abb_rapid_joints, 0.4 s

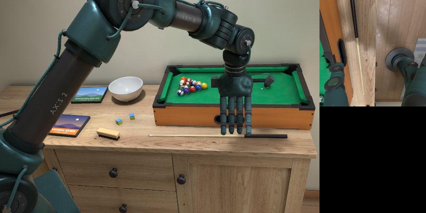R joints 2 44 83 1 54 131, 675 -23 141, 0 -1 -100, -69 -72 0, 126, tips 0 -73 146, 35 102 130, 12 74 147, -12 73 147, -35 102 130. Camera 77 -590 727, 42 72 -55, 82 -57 -11
MoveAbsJ [1.8,43.6,82.5,0.6,53.7,131.3], vmax, fine, tool0;
g_MoveTo 126.1;
Set_thumb [0.0,-73.4,146.0];
Set_index [34.5,101.6,130.1];
Set_middle [11.5,73.7,146.7];
Set_ring [-11.5,73.1,146.7];
Set_little [-34.5,101.6,130.1];

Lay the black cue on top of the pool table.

MoveAbsJ [1.5,46.3,83.0,0.5,51.1,131.8], vmax, fine, tool0;
g_MoveTo 110.2;
Set_thumb [0.0,-64.4,144.6];
Set_index [34.5,102.9,129.3];
Set_middle [11.5,62.5,147.0];
Set_ring [-11.5,60.7,147.0];
Set_little [-34.5,102.9,129.3];
